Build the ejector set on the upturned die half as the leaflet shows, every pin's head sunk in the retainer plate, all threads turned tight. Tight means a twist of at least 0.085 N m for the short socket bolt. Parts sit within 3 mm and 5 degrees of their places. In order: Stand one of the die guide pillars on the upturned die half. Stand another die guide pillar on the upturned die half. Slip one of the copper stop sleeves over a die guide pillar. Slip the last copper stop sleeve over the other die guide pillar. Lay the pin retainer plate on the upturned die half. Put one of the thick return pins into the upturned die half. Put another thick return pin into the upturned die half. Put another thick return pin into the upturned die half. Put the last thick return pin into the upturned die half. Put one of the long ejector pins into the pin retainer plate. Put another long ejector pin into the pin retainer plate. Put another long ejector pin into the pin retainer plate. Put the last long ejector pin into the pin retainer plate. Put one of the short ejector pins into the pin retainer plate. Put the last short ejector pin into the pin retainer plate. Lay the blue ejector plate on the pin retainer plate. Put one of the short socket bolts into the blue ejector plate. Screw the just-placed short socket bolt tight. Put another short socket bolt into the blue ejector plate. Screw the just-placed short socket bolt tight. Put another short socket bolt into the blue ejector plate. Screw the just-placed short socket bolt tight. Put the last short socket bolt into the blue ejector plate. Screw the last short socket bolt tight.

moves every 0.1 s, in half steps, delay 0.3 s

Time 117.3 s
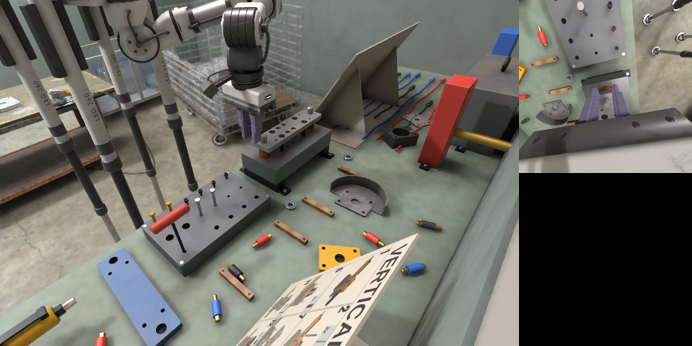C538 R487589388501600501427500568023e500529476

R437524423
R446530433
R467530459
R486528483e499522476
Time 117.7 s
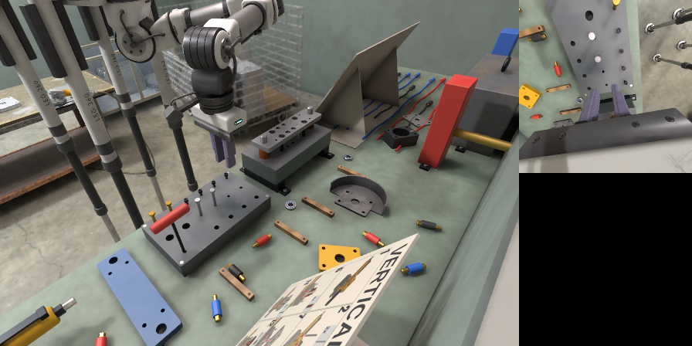C538 R474593371501600501427500568023e500530456

R498518496
hold
R500500500
hold
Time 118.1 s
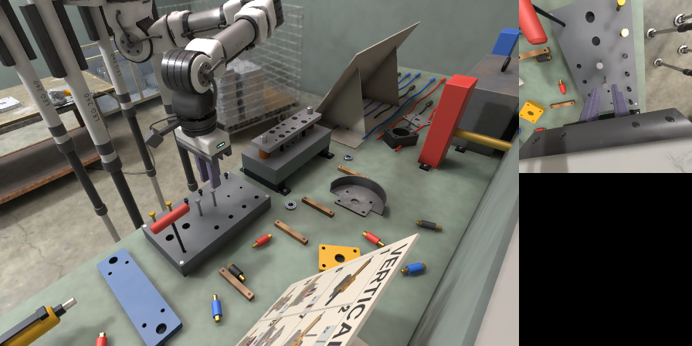C538 R469599365501600501427500568023e499533449

R500500500
R500510500
R500522500
R500526500
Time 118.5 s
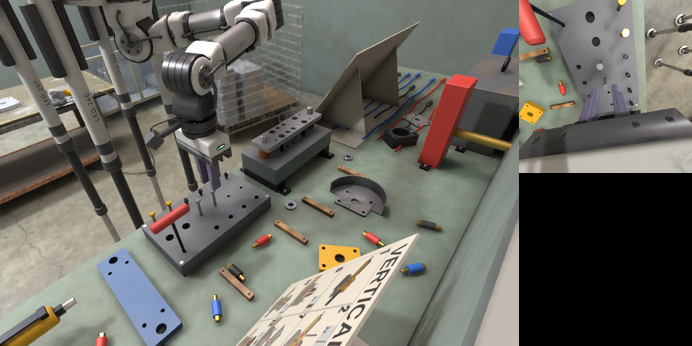C538 R469599365501600501427500568023e499533449

R500522500
R500514500
hold
hold
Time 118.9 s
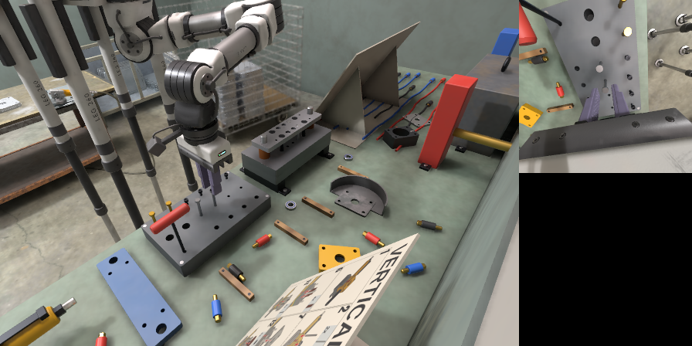C538 R469604365501600501427500568023e500535449

R500500500500500500485
hold
hold
hold
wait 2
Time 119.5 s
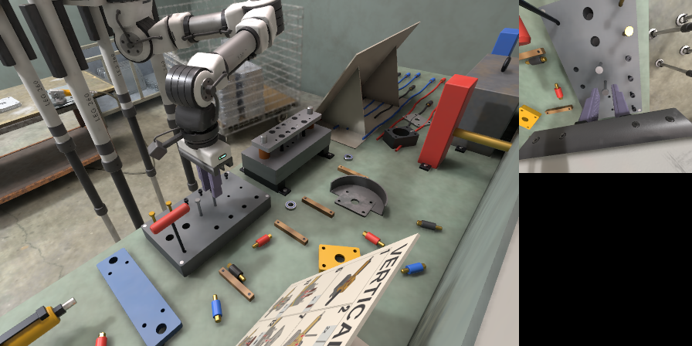C538 R469604365501600501427500568019e500536449

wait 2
R500488500
R500472500
R502444501
R503424503
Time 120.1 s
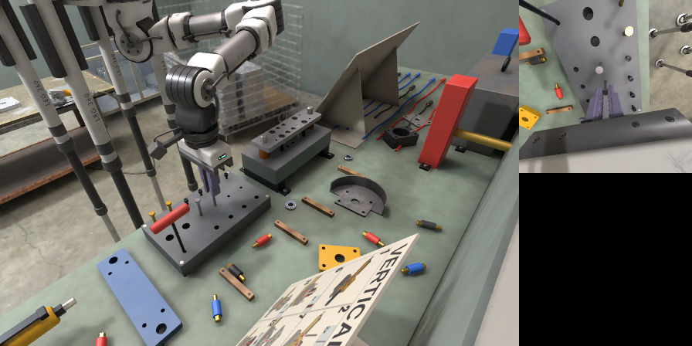C538 R469603365501600501427500568011e500535449

R512406505
R523402509
R544412519
R565430529
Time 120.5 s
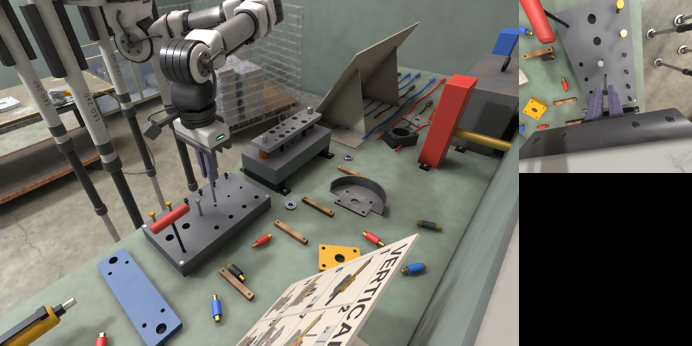C538 R471586366501600501427500568011e499528451

R584456537
R593476542
R592488552
R587492561
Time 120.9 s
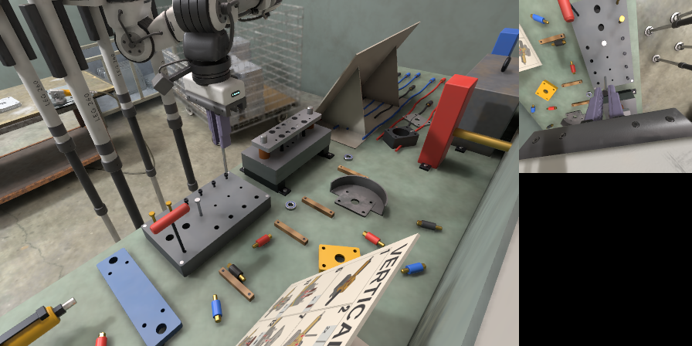C538 R485574372501600501427500568011e498523459

R580494573
R569494582
R557494590
R549496594
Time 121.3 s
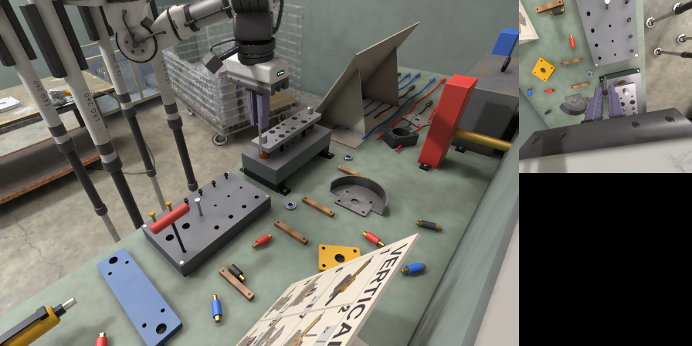C538 R500572383500600501427500568011e499524472

R543500592
R536506581
R524514555
R511520527
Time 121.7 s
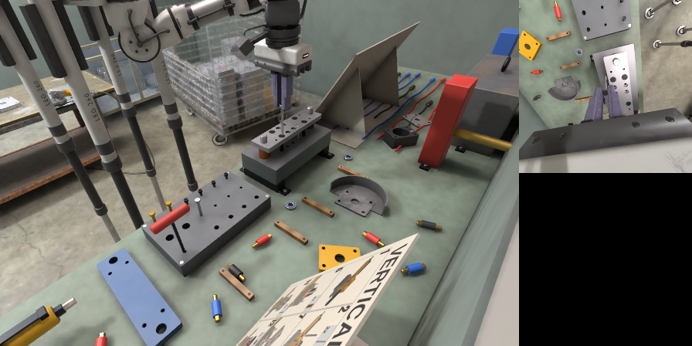C538 R510572402500600501427500568011e496525490

R504514508
R502506501
hold
hold
